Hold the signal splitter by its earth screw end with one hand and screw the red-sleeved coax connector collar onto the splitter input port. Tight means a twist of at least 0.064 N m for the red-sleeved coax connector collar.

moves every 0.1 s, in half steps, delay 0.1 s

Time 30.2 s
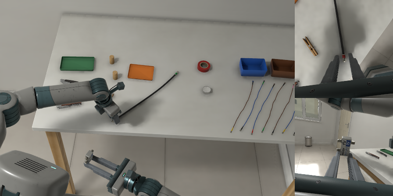C552 R457821420413509548549500587024e586813341 L479844482519597518566501425030e390765435

L497512498
L498510499
L498510499
L498498499
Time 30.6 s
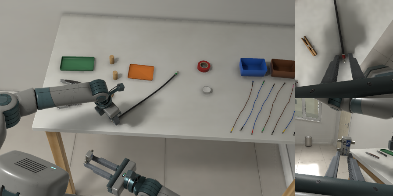C552 R457821420413509548549500587024e586813341 L478845482519597518566501424030e390766435

hold
hold
hold
hold
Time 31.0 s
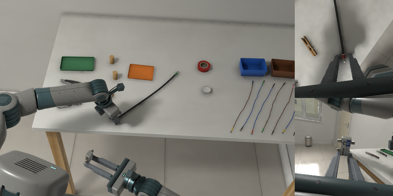C552 R457822420413509548549500587024e586813341 L478845482519597517565501424030e390766435

hold
L500498497500500500470
hold
hold
hold
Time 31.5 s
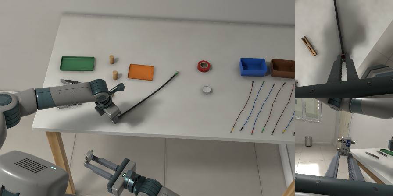C552 R457821420413509548549500587024e586813341 L479845482519597517565501424012e390766435

L497496498
L497488498
L496476495
L496462485503498502500
